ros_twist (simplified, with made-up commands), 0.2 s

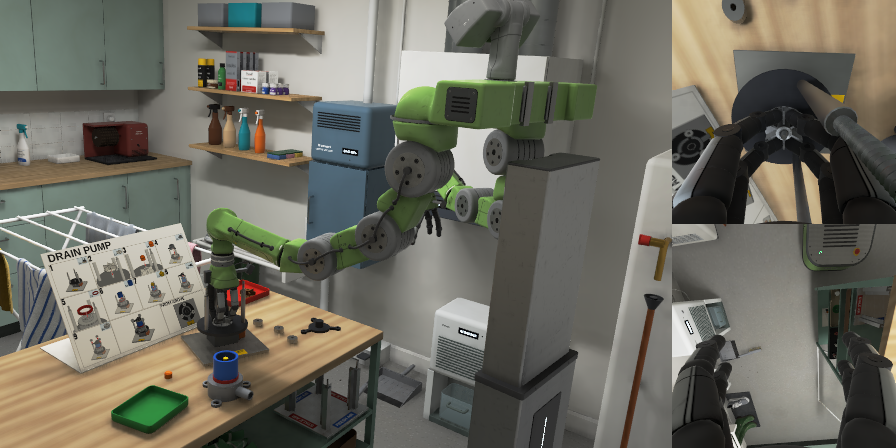R 465 -394 210, 0 0 -100, 0 100 0, 126, tips 18 -74 147, 18 74 147, -18 74 147, -18 -74 147. L 596 307 80, 0 0 -100, -97 25 0, 1, tips 19 8 146, 18 -9 146, -18 -8 146, -18 9 146. Base. Camera -624 1213 759, 65 -71 -26, -73 -68 5

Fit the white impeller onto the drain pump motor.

right_twist: {linear: {x: 0.000, y: 0.000, z: 0.000}, angular: {x: 0.00, y: 0.00, z: 0.00}}
right_gripper: {position: 0.126}
right_thumb: {thumb_x: 0.000, thumb_y: 0.000, thumb_z: 0.000}
right_index: {index_x: 0.000, index_y: 0.000, index_z: 0.000}
right_middle: {middle_x: 0.000, middle_y: 0.000, middle_z: 0.000}
right_ring: {ring_x: 0.000, ring_y: 0.000, ring_z: 0.000}
left_twist: {linear: {x: 0.000, y: 0.000, z: 0.000}, angular: {x: 0.00, y: 0.00, z: 0.00}}
left_gripper: {position: 0.005}
left_thumb: {thumb_x: 0.000, thumb_y: 0.005, thumb_z: 0.000}
left_index: {index_x: 0.000, index_y: -0.009, index_z: -0.001}
left_middle: {middle_x: 0.000, middle_y: 0.000, middle_z: 0.000}
left_ring: {ring_x: 0.000, ring_y: 0.007, ring_z: -0.001}
cmd_vel: {linear: {x: 0.000, y: 0.000}, angular: {z: 0.00}}
